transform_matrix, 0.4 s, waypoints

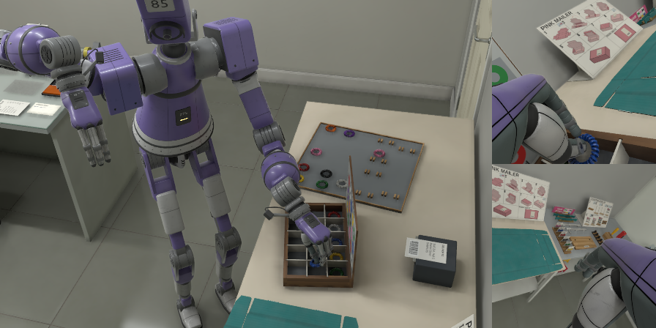R 431 -321 572, 0 0 -100, 100 0 0, 96, tips 15 -12 123, 21 106 124, 4 106 125, -13 107 122. L 611 177 75, 37 3 -93, -90 -25 -37, 0, tips 16 -37 124, 16 -56 125, 7 -44 68, -10 -42 61. Base. Camera 1574 -434 1397, -71 30 -64, 43 90 -6
right matrix: -0.001 1.000 0.000 0.431 1.000 0.001 0.001 -0.321 0.001 0.000 -1.000 0.572; gripper: 0.096; thumb: 0.015 -0.012 0.123; index: 0.021 0.106 0.124; middle: 0.004 0.106 0.125; ring: -0.013 0.107 0.122
left matrix: 0.240 -0.897 0.371 0.611 -0.969 -0.247 0.028 0.177 0.066 -0.366 -0.928 0.075; gripper: 0.000; thumb: 0.016 -0.037 0.124; index: 0.016 -0.056 0.125; middle: 0.007 -0.044 0.068; ring: -0.010 -0.042 0.061
base: 0.000 0.000 0.000

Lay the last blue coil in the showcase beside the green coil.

left matrix: 0.235 -0.895 0.379 0.615 -0.969 -0.244 0.024 0.175 0.071 -0.373 -0.925 0.072; thumb: 0.016 -0.039 0.123; index: 0.017 -0.054 0.124; middle: 0.007 -0.044 0.069
